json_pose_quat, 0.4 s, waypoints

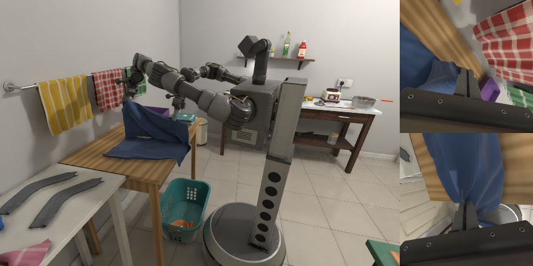R 511 63 282, 0 47 -88, 30 -84 -45, 3. L 811 165 388, 62 1 -79, 64 -58 50, 2. Base. Camera -141 991 714, 41 -81 -42, -89 -46 2
{"right": {"position": [0.511, 0.063, 0.282], "rotation": [0.239, -0.960, -0.144, -0.037], "gripper": 0.003}, "left": {"position": [0.811, 0.165, 0.388], "rotation": [0.147, 0.840, 0.433, 0.292], "gripper": 0.002}, "base": [0.000, 0.000, 0.000]}

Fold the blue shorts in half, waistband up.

{"right": {"position": [0.513, 0.050, 0.283], "rotation": [0.239, -0.960, -0.142, -0.037], "gripper": 0.005}, "left": {"position": [0.815, 0.143, 0.388], "rotation": [0.153, 0.844, 0.424, 0.290], "gripper": 0.000}, "base": [0.000, 0.000, 0.008]}
